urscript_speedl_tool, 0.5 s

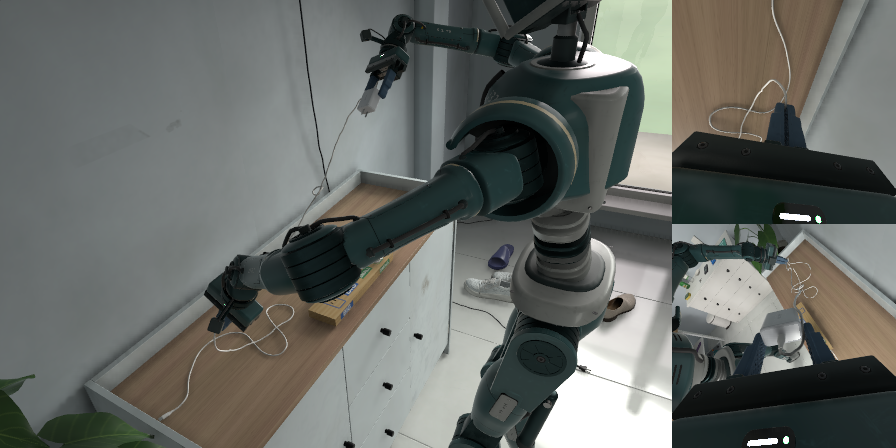R 72 337 1219, -41 62 -67, -61 35 71, 52. L -297 676 778, -47 83 32, -71 -56 43, 2. Base. Camera 809, -4 50 86, 100 8 0

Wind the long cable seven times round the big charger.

speedl(in_tool([-0.001, 0.000, -0.015, 0.01, -0.01, 1.93]), a=5) # right
rq_move(226) # right
speedl(in_tool([0.000, 0.000, 0.000, 0.00, 0.00, 0.00]), a=5) # left
rq_move(255) # left
set_base([0.000, 0.000, 0.000])
